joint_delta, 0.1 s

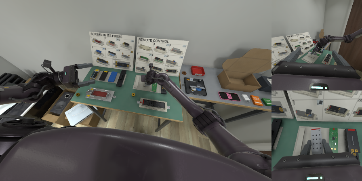R joints 40 14 -54 79 -32 -61 -104, 623 11 72, 59 10 -80, 17 -99 0, 39. L joints 19 112 -68 117 44 50 -97, 407 305 313, 49 -87 -7, -87 -49 -3, 110. Torso joints 817. Base. Camera 123 16 664, 53 10 -84, 18 -98 0

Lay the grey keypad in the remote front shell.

R475564518571419583459496 L500499500499500500501500
